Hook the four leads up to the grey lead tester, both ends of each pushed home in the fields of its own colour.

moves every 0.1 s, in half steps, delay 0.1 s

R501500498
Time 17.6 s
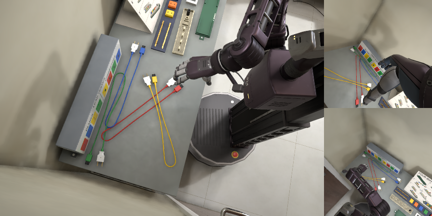C574 R538676318500600500400500503081t513490603i518589604m503590605r489590602l476588586e590634380

R499500498
R496498499499498502500
R487496499497496505500
R482494501496492509500e487506514
R473492501495490512500e481510522
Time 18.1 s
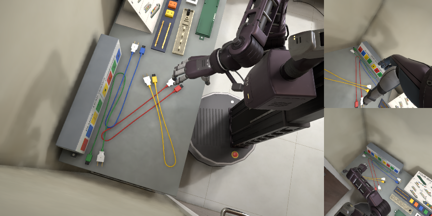C574 R535676318497600499400497500081t513490603i518589604m503590605r489590602l476588586e589635381

R465490501494488516500e476514527
R457488501491484519500e473516532
R451484501490480523500e471520539
R447478504489478528500e468526544
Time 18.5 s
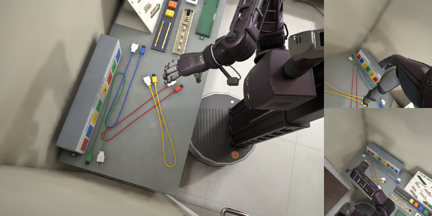C574 R527673319485598492402484490081t513490603i518589604m503590605r489590602l476588586e584638387

R444476507488478532500e465532548
R442472509484476535500e465538555
R441468513485474539500e464544559
R443464517485474543500e465550563
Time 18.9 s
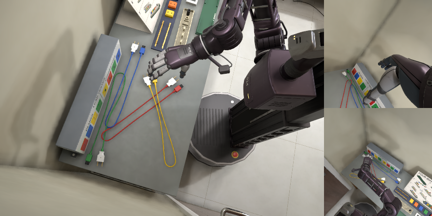C574 R514667320465591479411460477081t513490603i518589604m503590605r489590602l476588586e577645398

R446464524486474547500e468556566
R452464531489474553500e471564570
R459464540492474556500e475570571
R467466548494476557500e482576571
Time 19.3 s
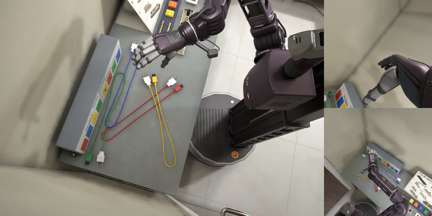C574 R503659326441572464436431467081t513490603i518589604m503590605r489590602l476588586e571657411

R476472556499478560500
R486480564504482563500
R498492569511486565500
R507506573519488565500e514588569
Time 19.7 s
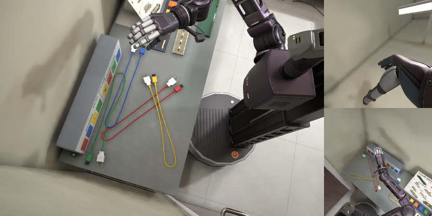C574 R499654339421543456475412459081t513490603i518589604m503590605r489590602l476588586e570674425

R515520573527492563500e528582565
R521536573535496563500e537580563
R527554571544500559500e546578558
R529572571554502554500e556572554
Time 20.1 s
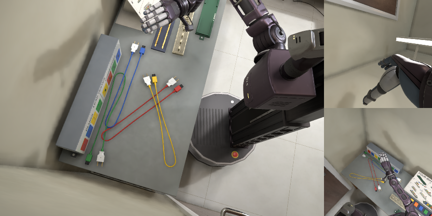C574 R503660354410517460513422439081t513490603i518589604m503590605r489590602l476588586e577690438

R531588568563506550500
R529600569569510544500
R527608569574512538500e574544538
R524614574578514529500e575540532
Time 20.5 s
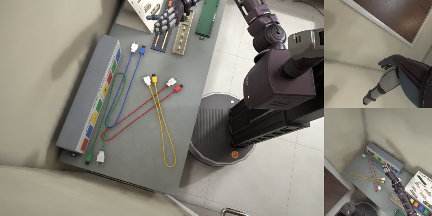C574 R508679369405503469528465410081t513490603i518589604m503590605r489590602l476588586e590701447

R521618581582518522500e576530528
R520618590587520516500e578518523
R521610596588522512500
R523602603586522506500
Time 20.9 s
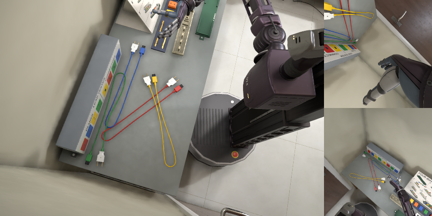C574 R512703388401504484516524404081t513490603i518589604m503590605r489590602l476588586e606705451

R527590609583524503500
R529574610581522499500e567490505
R531558610578522496500
R533544607575522495500
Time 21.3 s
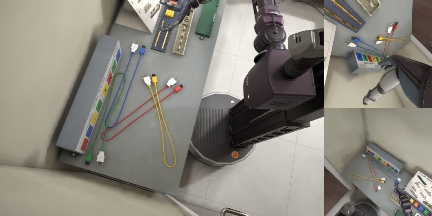C574 R518718411400507503503572431081t513490603i518589604m503590605r489590602l476588586e619704452

R535530600569522494500
R535516592563520496500
R532504583557518495500
R529498571550516495500
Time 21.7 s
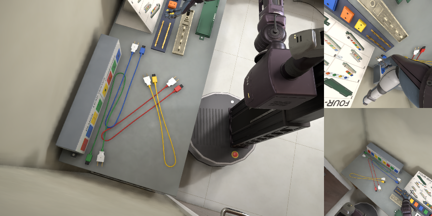C574 R526723431402505520499595469081t513490603i518589604m503590605r489590602l476588586e628703452

R526492559543514497500e530444490
R522490546536512497500e522440490
R517488535531510498500
R513488526522506498500
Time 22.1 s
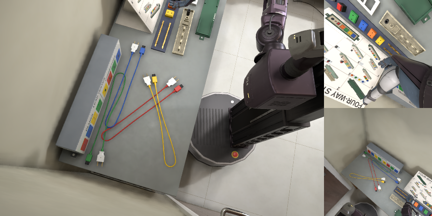C574 R530721441404501529500600495081t513490603i518589604m503590605r489590602l476588586e633695450

R506494515512504499500
hold
hold
hold
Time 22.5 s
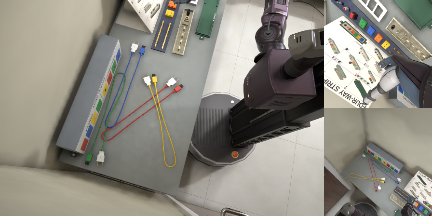C574 R531720444405500531500600500081t513490603i518589604m503590605r489590602l476588586e633694450

hold
hold
R499500496
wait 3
B500500501
B501501507
B502504517
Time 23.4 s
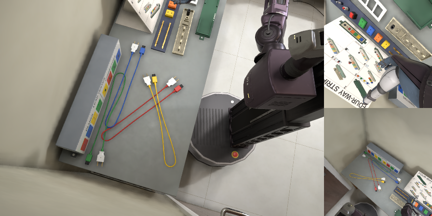C574 R531720443405500530500600500081t513490603i518589604m503590605r489590602l476588586e632694450

B504506528
B505508538
B506510547
B507512555
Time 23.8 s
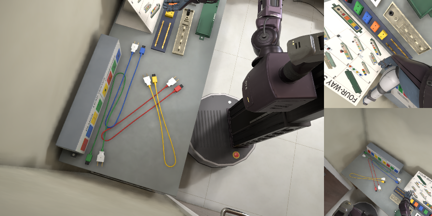C574 R518721428402500520500600500081t513490603i518589604m503590605r489590602l476588586e619694446

B508513563
B509515571
B510516576
B510517580
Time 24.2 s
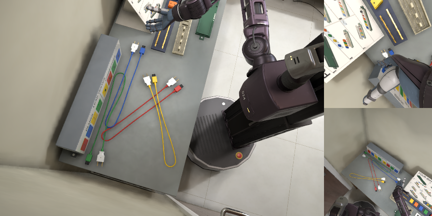C574 R498721398400500501500600500081t513490603i518589604m503590605r489590602l476588586e593694434

B510518582
B510518584
B511518585
B511518584
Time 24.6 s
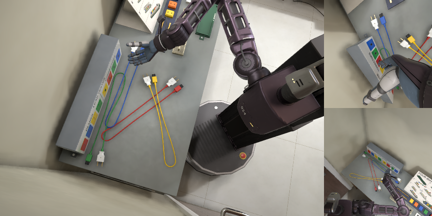C574 R482720355403500477500600500081t513490603i518589604m503590605r489590602l476588586e566694414

B510517580
B509517578
R504498499 B509516573
B509514566
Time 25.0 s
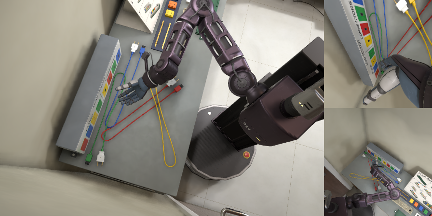C574 R477721314410500456500600500081t513490603i518589604m503590605r489590602l476588586e546694389

B508512558
B506511551
B505509542
B504506532
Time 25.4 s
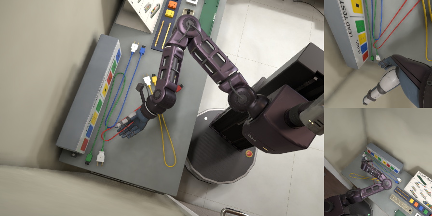C574 R479721285418500443500600500081t513490603i518589604m503590605r489590602l476588586e536694371

B503504521
B502502511
hold
hold
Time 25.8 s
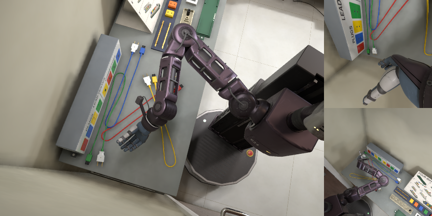C574 R481721278421500439500600500081t513490603i518589604m503590605r489590602l476588586e533694365

hold
Rm500498500
Ri498500500m500484499r500491501l500498501
Ri496500500m500463488r500464495l502480506
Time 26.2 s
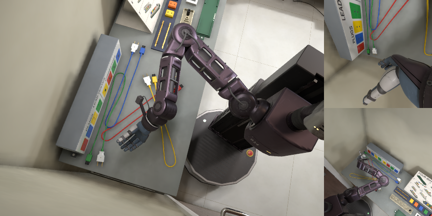C574 R481720278421500439500600500081t513490603i517589604m503585605r490588602l476587586e533694366

Ri496500500m501453468r502446473l505455497
Ri497500500m502464463r502456456l506448474
Rm502483472r502478462l504466460
Rm501496488
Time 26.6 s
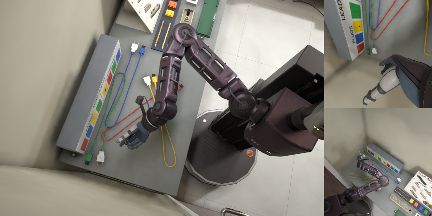C574 R481720278421500439500600500061t513490603i513589604m505537569r491533564l482532566e533694366

Rm500498494r500500495l500500487
Rt500501500i500499500m500500496r500501496l500501495
R498502499505496503500t500512501i500489501
R492508500512490507500t500514501i500486501
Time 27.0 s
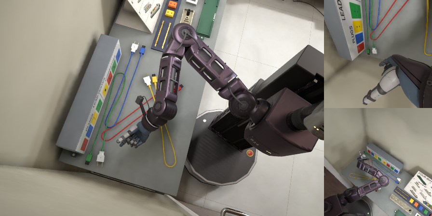C574 R480721278421500438500600501056t513492604i513585605m505537563r491534557l482533551e533694366

R486516504520482513500t500514501i500485501r500500499
R483520505528474520500t500512500i500487500
R479524506533470522500t500513500i500487500
R477526506535466524500t500513500i500488500
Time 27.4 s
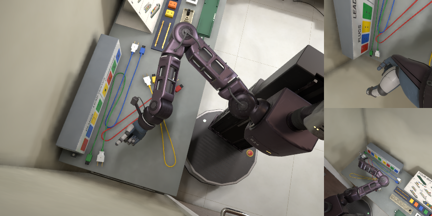C574 R477725279432503427486598517030t513510605i513567605m505537563r491534556l482533550e534693366

R475530507538464525500t500510500i500495500
R475530507540464527500i500495500
R475530507540464527500t500504499i500492499m500500499r500500499
R476530504540464527500t502519494i503476493m500500498r500500498l500500498
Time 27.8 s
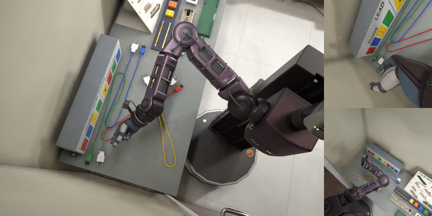C574 R472731280450514414463586536016t513519604i513559605m505537562r491534556l482533550e534691365

R476530504540464527500t501510498i501491498m500500499r500500499l501500500
R476532504540464527500t500497501i499507501m500500501r500500501
R478532504538464527500r500500501l500500501
R478530504538464525500t499491502
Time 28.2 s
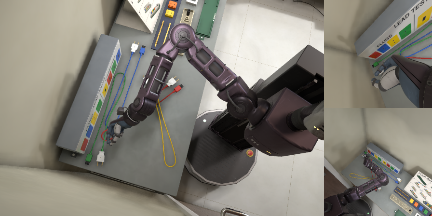C574 R468738281469531410439566544010t513524604i513555605m505537562r492534556l482533550e531690363

R478530502540464525500i499503501
R478532502540464527500
R479532499538464527500
R482534501538464527500
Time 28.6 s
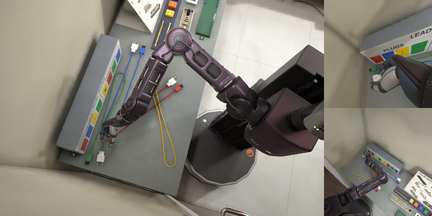C574 R464745282484550415418541540015t513520604i513559606m505537562r492534556l482533550e528691360

R481534499540464527500
R481534499540466527500
R483534498538468525500
R487534497533470522500
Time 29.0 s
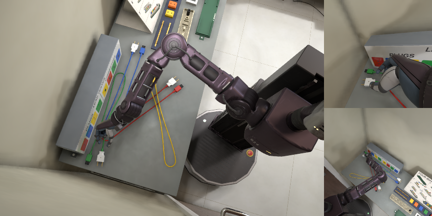C574 R460753282492570429405516526015t513520604i513559606m505537562r492534556l482533550e525695357

R489530497528472520500
R491526496525476516500
R492528494518484512500
R494534493510492508500
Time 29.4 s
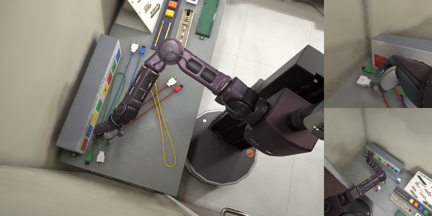C574 R458759282494580441401501512015t513520604i513559606m505537562r492534556l482533550e523700354

R496528493503498503500
R499514496
hold
hold
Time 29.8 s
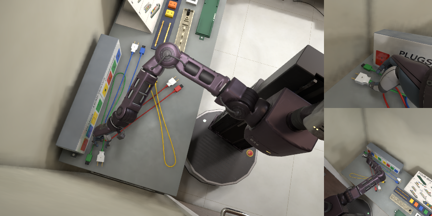C574 R457763281494581442401500511015t513520604i513559606m505537562r492534556l482533550e522703354

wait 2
R501500498
R498514484500502500500
R497530472500504500500
R498538468
